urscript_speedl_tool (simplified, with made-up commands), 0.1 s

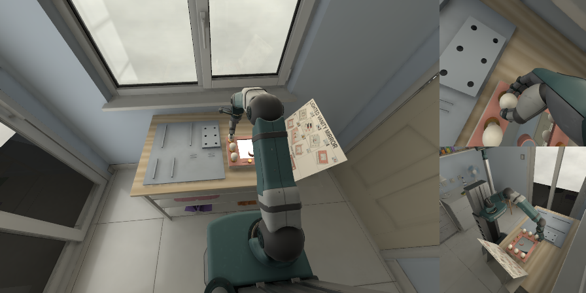R 73 684 622, -11 80 -59, 15 60 78, 33, tips 15 23 124, 24 70 125, 6 71 125. Base. Head -5 52. Camera 1528, 0 79 62, 100 0 0

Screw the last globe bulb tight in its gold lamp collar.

speedl(in_tool([-0.005, -0.006, 0.000, 0.02, 1.22, 1.64]), a=5)
rq_move(208)
set_thumb([0.000, 0.000, 0.000])
set_index([0.000, 0.000, 0.000])
set_middle([0.000, 0.000, 0.000])
set_base([0.000, 0.000, 0.00])
set_head([0.00, 0.00])
